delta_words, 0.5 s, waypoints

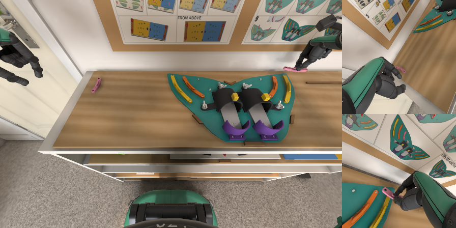R 499 295 431, 2 100 3, 28 -3 96, 0, tips 15 37 124, 17 53 125, 6 45 63, -10 43 56, -22 42 51. L -344 198 249, -1 100 0, -52 -1 -85, 8, tips 15 -30 124, 16 -63 126, 7 -44 74, -10 -40 66, -21 -39 60. Base. Head 0 43. Camera 384, 0 82 57, 100 0 0

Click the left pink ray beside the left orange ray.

R left 120 up 1 near 9 cw 14t503512496i502489496m500500500r500500500l501500500 L right 0 close 1t500500500i500500500m500500499r500500500l500500499 B500500500 E500499
